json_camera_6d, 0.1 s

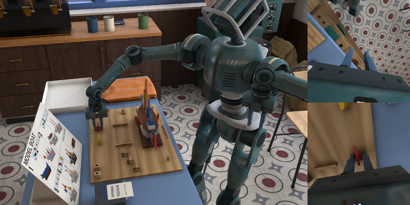R -290 134 1620, 2 87 49, -98 11 -16, 23. L 382 81 1161, 2 86 50, 83 27 -49, 32. Base. Camera 1809, -1 -87 -50
{"right": {"position": [-0.290, 0.134, 1.620], "rotation": [0.193, 0.480, -0.856, -0.981, 0.113, -0.158], "gripper": 0.023}, "left": {"position": [0.382, 0.081, 1.161], "rotation": [0.557, -0.428, 0.711, 0.830, 0.269, -0.489], "gripper": 0.032}, "base": [0.000, 0.000, 0.000]}

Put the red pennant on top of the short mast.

{"right": {"position": [-0.290, 0.134, 1.620], "rotation": [0.192, 0.480, -0.856, -0.981, 0.112, -0.158], "gripper": 0.000}, "left": {"position": [0.382, 0.081, 1.161], "rotation": [0.557, -0.428, 0.711, 0.830, 0.269, -0.489], "gripper": 0.032}, "base": [0.000, 0.000, 0.000]}
